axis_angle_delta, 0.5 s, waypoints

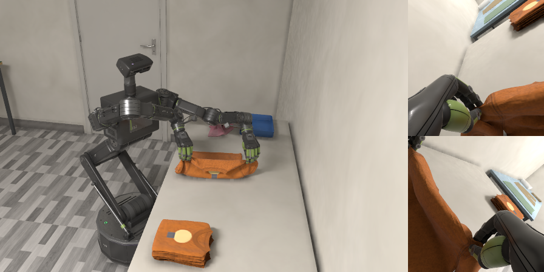R 458 3 896, 13 -5 -99, 92 -37 14, 0, tips 16 45 122, 16 59 126, 4 55 125, -12 52 122, -27 53 109. L 693 198 894, 17 -13 -98, -79 58 -21, 0, tips 13 -46 121, 21 -58 125, 4 -56 125, -13 -51 122, -27 -53 109. Base. Camera 1479 -1103 1827, -56 68 -47, 75 66 4

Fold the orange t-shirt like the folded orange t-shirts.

right position: -0.1 0.0 0.0; thumb: 0.5 2.8 -1.6; index: 0.3 -2.1 -0.9; middle: 0.1 -0.8 -0.4; ring: 0.0 0.1 0.0; little: 0.0 0.0 0.0
left position: -0.1 -0.1 0.1; rotation: 0.46 -0.86 -0.21 0.1; gripper: 0.0; thumb: 0.6 -2.5 -1.4; index: -0.2 2.0 -0.9; middle: 0.1 0.9 -0.5; ring: 0.0 -0.1 0.0
base: 3.5 -4.1 0.0
